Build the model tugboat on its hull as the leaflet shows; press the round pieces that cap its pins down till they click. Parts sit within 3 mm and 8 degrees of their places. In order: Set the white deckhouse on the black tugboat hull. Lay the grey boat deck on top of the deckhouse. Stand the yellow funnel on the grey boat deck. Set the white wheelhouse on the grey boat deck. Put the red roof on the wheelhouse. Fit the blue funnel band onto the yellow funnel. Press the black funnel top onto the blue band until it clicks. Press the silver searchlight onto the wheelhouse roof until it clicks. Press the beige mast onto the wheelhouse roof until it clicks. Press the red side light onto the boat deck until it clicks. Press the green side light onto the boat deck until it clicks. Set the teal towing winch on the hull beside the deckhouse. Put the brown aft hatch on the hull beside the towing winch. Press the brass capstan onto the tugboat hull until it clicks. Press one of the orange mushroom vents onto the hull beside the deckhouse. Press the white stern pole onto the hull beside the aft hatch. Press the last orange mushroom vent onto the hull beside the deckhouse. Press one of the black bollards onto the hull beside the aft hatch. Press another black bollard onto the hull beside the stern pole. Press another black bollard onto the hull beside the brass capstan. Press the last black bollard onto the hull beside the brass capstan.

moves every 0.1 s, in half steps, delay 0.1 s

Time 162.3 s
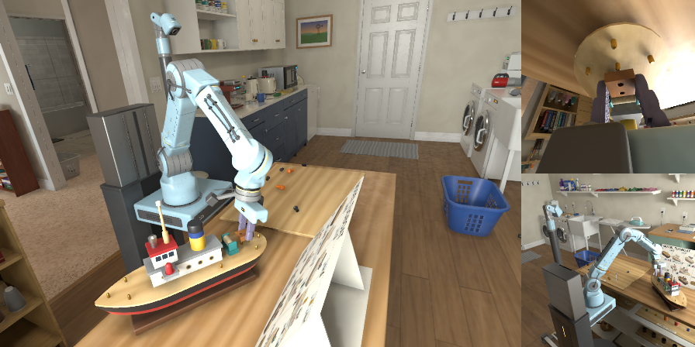C523 R480611413479597490550502414031e447514468

R499510501493502504500
R500510500
R500508500
R499508499
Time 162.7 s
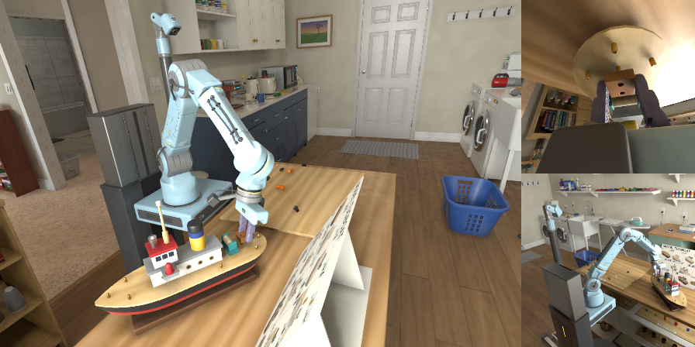C523 R480613413477596487550500413031e448515469

R500508500
R500510500
R500512500
R500512500
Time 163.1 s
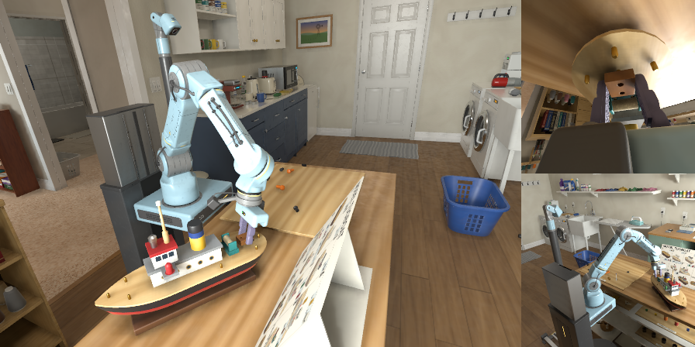C523 R480615413477597487550500413031e449515468

R500510500
hold
hold
R500502500500500500510
hold
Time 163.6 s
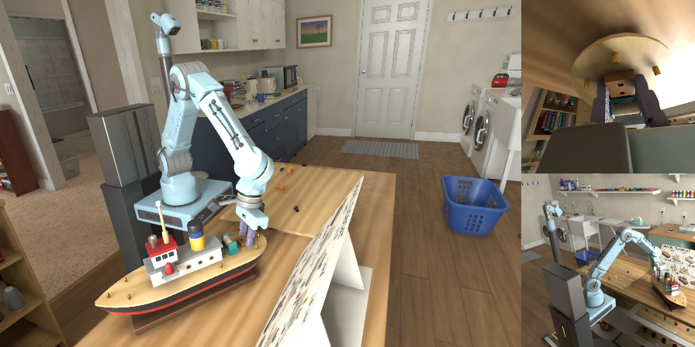C523 R480616413477597487550500413031e450516467

hold
hold
R500500500
R500492503
R500482506
